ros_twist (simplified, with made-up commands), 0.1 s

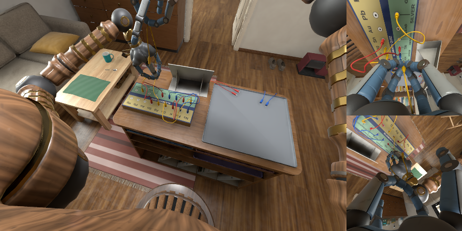R 628 294 461, 0 35 -94, -1 94 35, 0, tips 0 -7 164, 116 0 177, 0 8 164, -116 0 177. L 661 312 185, 4 -38 -92, 72 66 -24, 5, tips 0 12 179, 14 -1 179, 0 -13 179, -12 0 178. Base. Camera 105 26 723, 52 17 -83, 31 -95 0

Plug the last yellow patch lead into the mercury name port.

right_twist: {linear: {x: 0.007, y: -0.057, z: -0.163}, angular: {x: 0.22, y: -0.03, z: -0.01}}
right_gripper: {position: 0.000}
right_thumb: {thumb_x: 0.000, thumb_y: 0.000, thumb_z: 0.000}
right_index: {index_x: 0.000, index_y: 0.000, index_z: 0.000}
right_middle: {middle_x: 0.000, middle_y: 0.000, middle_z: 0.000}
right_ring: {ring_x: 0.000, ring_y: 0.000, ring_z: 0.000}
left_twist: {linear: {x: 0.009, y: -0.006, z: -0.193}, angular: {x: 0.39, y: 0.14, z: 0.03}}
left_gripper: {position: 0.000}
left_thumb: {thumb_x: 0.000, thumb_y: 0.000, thumb_z: 0.000}
left_index: {index_x: 0.000, index_y: 0.000, index_z: 0.000}
left_middle: {middle_x: 0.000, middle_y: 0.000, middle_z: 0.000}
left_ring: {ring_x: 0.000, ring_y: 0.000, ring_z: 0.000}
cmd_vel: {linear: {x: 0.000, y: 0.000}, angular: {z: 0.00}}
